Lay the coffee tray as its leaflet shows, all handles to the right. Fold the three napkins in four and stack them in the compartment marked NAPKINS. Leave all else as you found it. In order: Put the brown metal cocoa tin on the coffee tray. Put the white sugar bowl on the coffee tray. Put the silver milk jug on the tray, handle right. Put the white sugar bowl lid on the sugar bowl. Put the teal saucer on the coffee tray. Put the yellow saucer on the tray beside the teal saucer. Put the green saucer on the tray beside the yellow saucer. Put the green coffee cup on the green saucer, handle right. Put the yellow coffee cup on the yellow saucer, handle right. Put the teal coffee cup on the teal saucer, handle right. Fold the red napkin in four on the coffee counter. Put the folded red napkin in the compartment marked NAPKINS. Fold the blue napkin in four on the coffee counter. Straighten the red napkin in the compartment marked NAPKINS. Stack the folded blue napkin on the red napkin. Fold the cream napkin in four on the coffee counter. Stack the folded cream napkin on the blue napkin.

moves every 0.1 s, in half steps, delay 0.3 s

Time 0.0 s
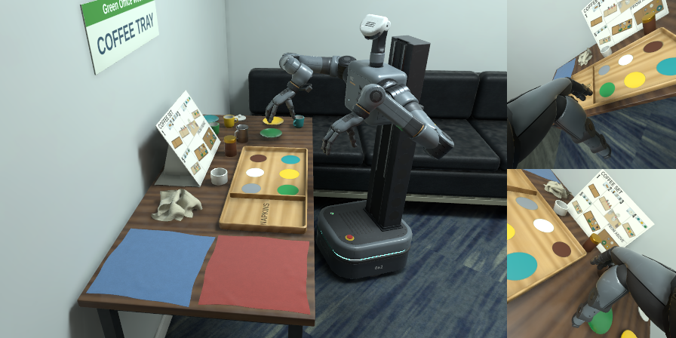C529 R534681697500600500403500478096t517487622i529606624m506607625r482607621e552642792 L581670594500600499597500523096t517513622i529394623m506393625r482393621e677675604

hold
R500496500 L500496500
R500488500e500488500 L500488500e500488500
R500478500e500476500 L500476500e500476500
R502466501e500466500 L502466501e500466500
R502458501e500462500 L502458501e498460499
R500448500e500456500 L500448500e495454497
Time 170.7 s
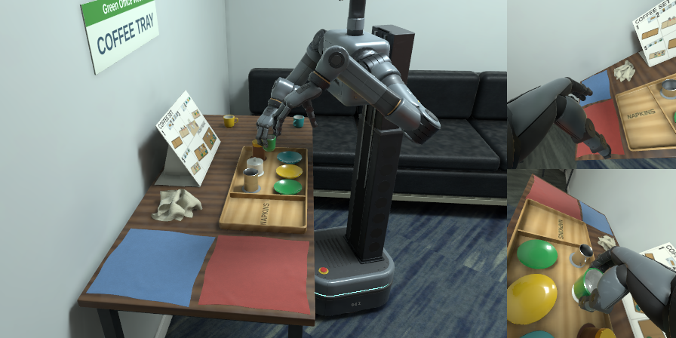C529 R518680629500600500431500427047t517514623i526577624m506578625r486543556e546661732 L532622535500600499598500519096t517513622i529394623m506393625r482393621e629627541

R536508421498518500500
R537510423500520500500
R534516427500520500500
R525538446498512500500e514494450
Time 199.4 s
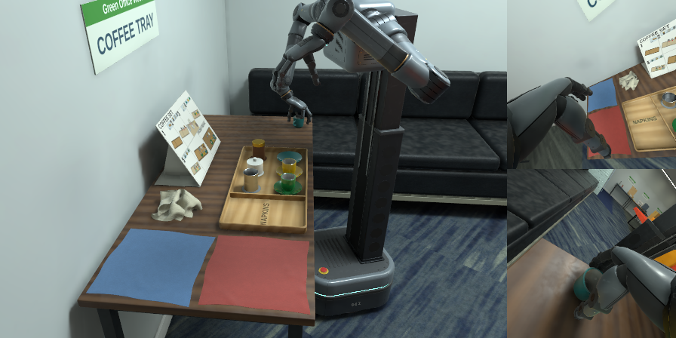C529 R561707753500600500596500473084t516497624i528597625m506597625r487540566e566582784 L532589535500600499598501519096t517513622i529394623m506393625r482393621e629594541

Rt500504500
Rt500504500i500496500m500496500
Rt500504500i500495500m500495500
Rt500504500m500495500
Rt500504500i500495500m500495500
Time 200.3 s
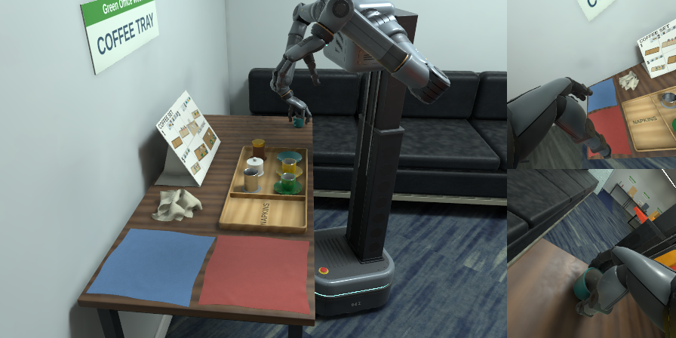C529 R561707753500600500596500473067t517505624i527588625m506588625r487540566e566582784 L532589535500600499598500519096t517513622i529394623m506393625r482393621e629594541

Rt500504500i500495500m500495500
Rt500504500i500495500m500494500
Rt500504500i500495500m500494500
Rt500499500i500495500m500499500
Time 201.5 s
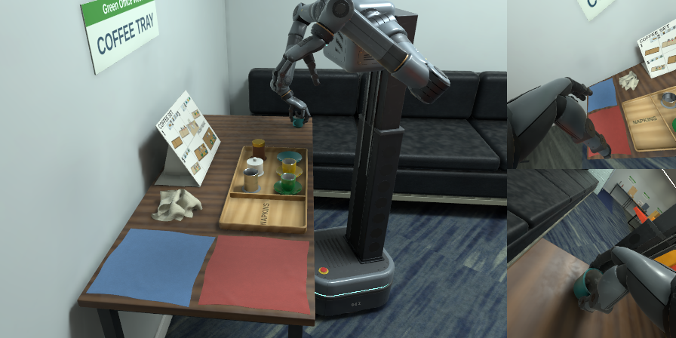C529 R561707753500600500596500473047t517513623i526577624m506577624r487540564e566582784 L532589535500600499598500519096t517513622i529394623m506393625r482393621e629594541

R500498500
R500486500
R500472500t501514499m500492499r500501498
R500458500
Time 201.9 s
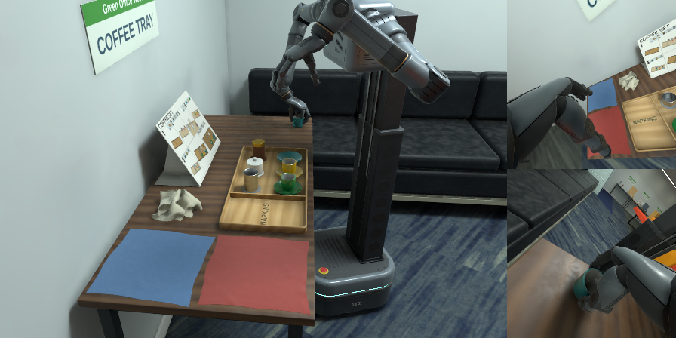C529 R561707753500600500596500473047t517513624i526576624m506577624r487540561e566582784 L532589535500600499598500519096t517513622i529394623m506393625r482393621e629594541

R499450496
R495452487500510498500r500501499
R487462476500520498500
R480478465500526500500
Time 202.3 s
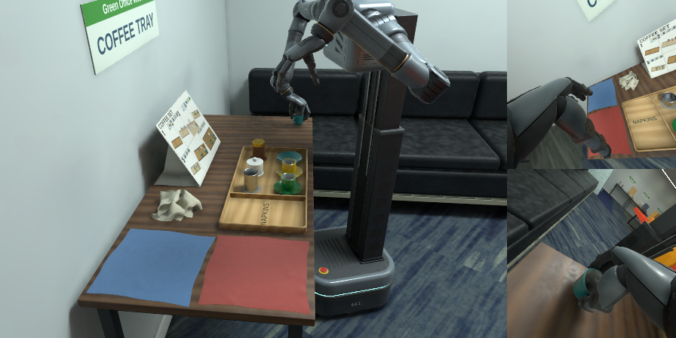C529 R560702753499600500596501473047t517513624i526576624m506577625r487541558e566576785 L532589535500600499598500519096t517513622i529394623m506393625r482393621e629594541

R481492457500532500500
R478496454500536500500
R478498454500536500500
R480500453498536500500
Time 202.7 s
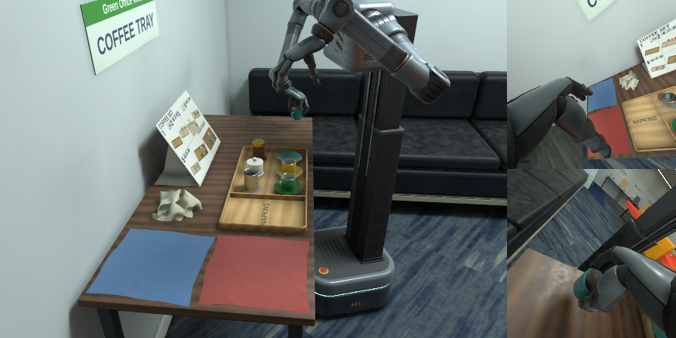C529 R558694748500600500592500461047t517513624i526576624m506577625r487542557e566570785 L532589535500600499598501519096t517513622i529394623m506393625r482393621e629594541

R480498453498536500500
R478498454500534500500
R478498454500534500500
R478498454500536500500
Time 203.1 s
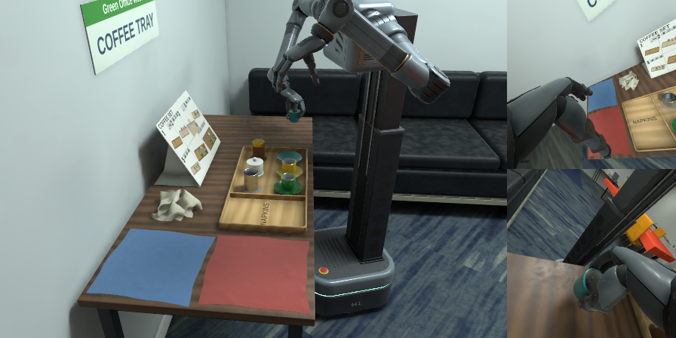C529 R553693737500600500578500437047t517513624i526576624m506577625r487542557e565572785 L532589535500600499598500519096t517513622i529394623m506393625r482393621e629594541

R478498454498536500500
R480500453498534500500
R482500453500534500500
R482498453500536500500
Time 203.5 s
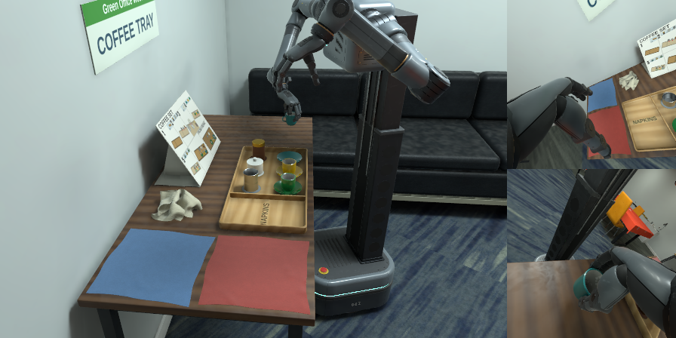C529 R548693727500600501558500418047t517513624i526576624m506577625r487542557e565574784 L532589535500600499598500519096t517513622i529394623m506393625r482393621e629594541

R482498455500536500500
R486500452500534500500
R488500451500536502500
R490500453500536502500
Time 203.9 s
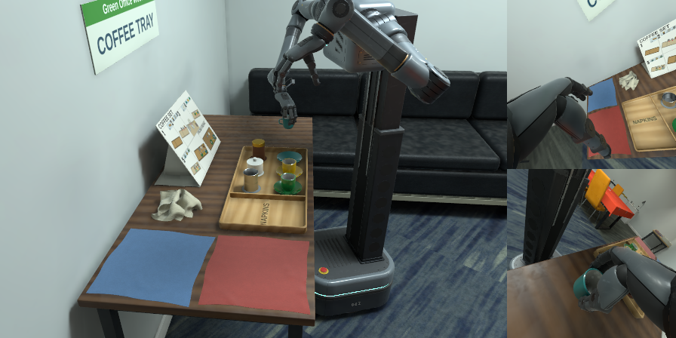C529 R544693716501600500534500406047t517513624i526576624m506577625r487542557e565577784 L532589535500600499598500519096t517513622i529394623m506393625r482393621e629594541

R492498451498536500500
R492498453498536500500
R494498454500536500500
R495500456500536500500
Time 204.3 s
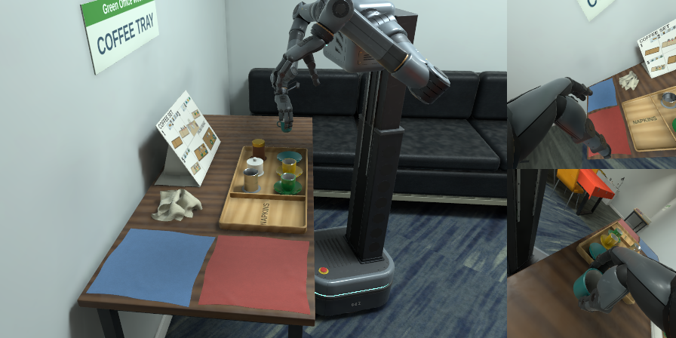C529 R541693706500600500508500400047t517513624i526576624m506576625r487542557e567582784 L532589535500600499598500519096t517513622i529394623m506393625r482393621e629594541

R495500458500536502500
R497500458502536502500
R499502457502536502500
R501502457500536502500
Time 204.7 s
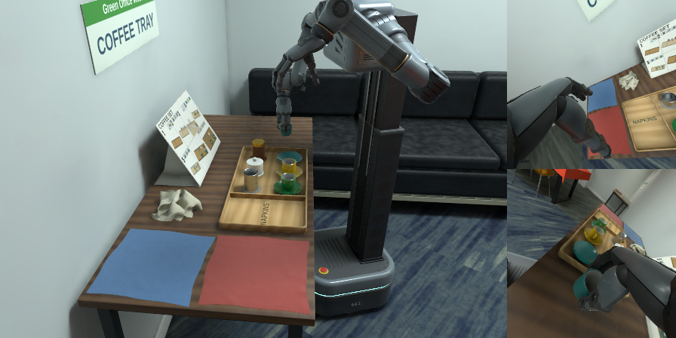C529 R539693695501600499481500402047t517513624i526576624m506576625r487542557e579595782 L532589535500600499598500519096t517513622i529394623m506393625r482393621e629594541

R501500455500536502500
R501500455500536500500
R503500454500534500500
R503500454500534502500
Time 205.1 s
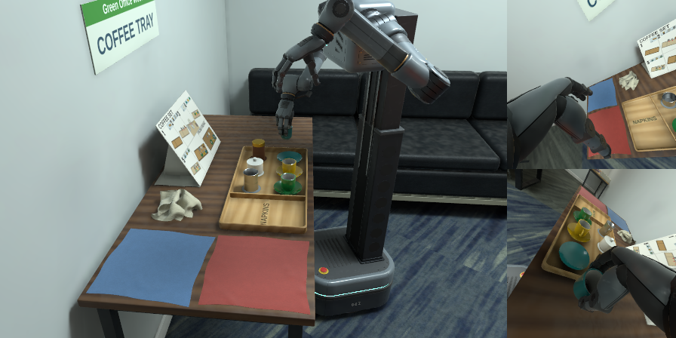C529 R539693686501600500455500411047t517513624i526576624m506577625r487542557e598611773 L532589535500600499598500519096t517513622i529394623m506393625r482393621e629594541

R503500454500536502500
R503500454500536500500
R505500454502534500500
R502500453502534500500
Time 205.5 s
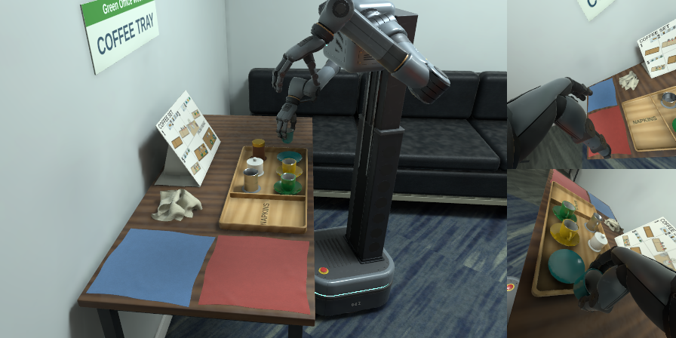C529 R540693676501600500432500426047t517513624i526576624m506577625r487542557e614622756 L532589535500600499598500519096t517513622i529394623m506393625r482393621e629594541

R501500455500536502500e534506417
R502502459500534502500e516504439
R503506465500528500500e505506456
R501518475500520500500e490510480
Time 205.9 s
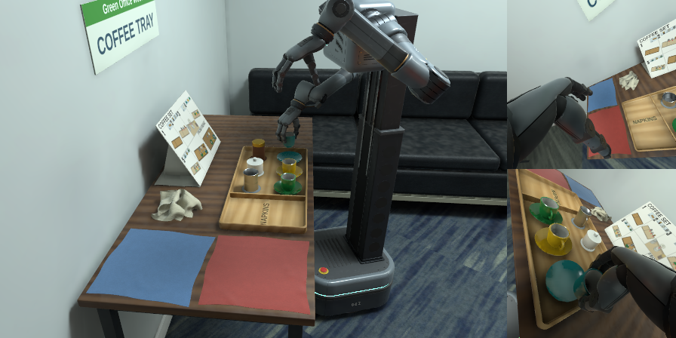C529 R540694665501600500415501447047t517513624i526576624m506577625r487542557e627627734 L532589535500600499598500519096t517513622i529394623m506393625r482393621e629594541

R501530484500510502500e478514503
R500532492e476514513
R500526498498500500500e481510514
R500512500e489504508
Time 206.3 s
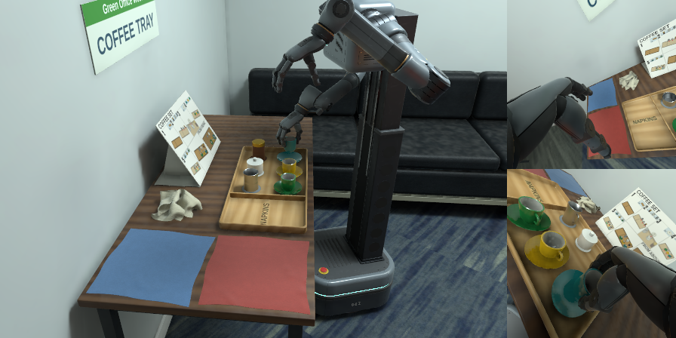C529 R541696658501600500406501467047t517513624i526576624m506577625r487542557e628628724 L532590534500600499598501519096t517513622i529394623m506393625r482393621e629594541

R502504502e496500503
Re498500500
hold
hold
